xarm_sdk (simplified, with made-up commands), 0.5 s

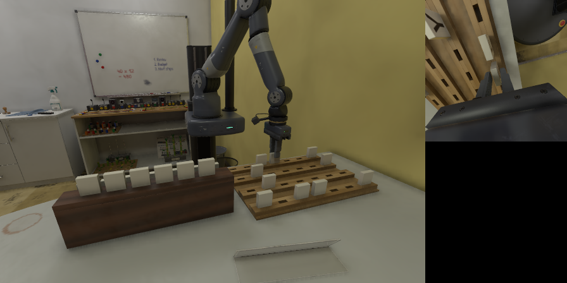R 374 220 62, 0 0 -100, -100 -9 0, 21. Base. Camera 1018 -149 359, -93 17 -32, 19 98 -3
arm.set_servo_cartesian([373.8, 219.6, 61.6, 179.8, -0.1, -84.9])
arm.set_gripper_position(164)
base.move(0.0, 0.0, 0.0)

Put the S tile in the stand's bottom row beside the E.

arm.set_servo_cartesian([374.1, 219.4, 50.6, 179.9, 0.0, -84.9])
